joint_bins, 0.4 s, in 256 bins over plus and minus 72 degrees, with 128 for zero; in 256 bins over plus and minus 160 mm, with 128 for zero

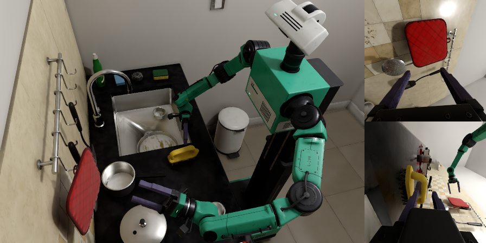R joints 10 36 -28 53 142 -80 144, 377 -134 919, 25 97 -1, 0 1 100, 36. L joints 52 63 -67 73 -131 -38 110, 643 256 1238, 86 -41 30, -34 -1 94, 80. Torso joints 931. Camera 642 665 2015, -19 -63 -75, -97 25 3

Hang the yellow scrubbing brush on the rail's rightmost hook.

128 126 129 126 129 129 127 114 128 128 128 128 128 128 128 255 128
